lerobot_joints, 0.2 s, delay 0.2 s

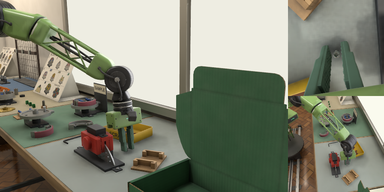R joints -1 54 67 -7 53 -132, 1087 -6 4, 10 -10 -99, -68 -73 0, 18. Torso joints 538. Base. Camera 1286 -922 395, -15 97 -21, 99 15 -2
{"j1.pos": -1.0, "j2.pos": 54.1, "j3.pos": 67.5, "j4.pos": -7.2, "j5.pos": 52.7, "j6.pos": -132.2, "grip.pos": 18, "t1.pos": 538.4, "forward.pos": 0.0, "left.pos": 0.0, "turn_left.pos": 0.0}

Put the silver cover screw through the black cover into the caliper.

{"j1.pos": -1.0, "j2.pos": 54.3, "j3.pos": 67.4, "j4.pos": -7.2, "j5.pos": 52.7, "j6.pos": -132.2, "grip.pos": 0, "t1.pos": 538.4, "forward.pos": 0.0, "left.pos": -0.1, "turn_left.pos": 0.0}
